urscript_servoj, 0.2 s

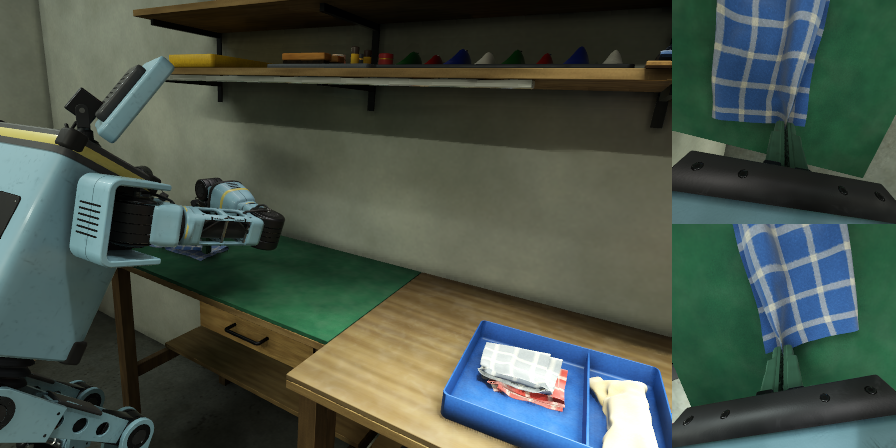R joints 109 22 -76 102 79 -93 -12, 489 -32 33, 3 14 -99, 100 0 3, 2. L joints 120 56 -89 114 91 -82 -33, 484 241 33, 3 -14 -99, -100 0 -3, 2. Torso joints 321. Base. Camera -477 -1053 513, 84 47 -27, 50 -86 5
servoj([1.9058, 0.3855, -1.3312, 1.7867, 1.3866, -1.6186, -0.2150]) # right
rq_move(250) # right
servoj([2.0909, 0.9843, -1.5540, 1.9811, 1.5910, -1.4236, -0.5835]) # left
rq_move(250) # left
set_torso([0.321])
set_base([0.000, 0.000, 0.0000])

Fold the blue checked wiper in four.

servoj([1.8900, 0.3779, -1.3464, 1.7811, 1.3856, -1.6261, -0.2097]) # right
rq_move(255) # right
servoj([2.0742, 0.9716, -1.5680, 1.9795, 1.5813, -1.4367, -0.5708]) # left
rq_move(251) # left
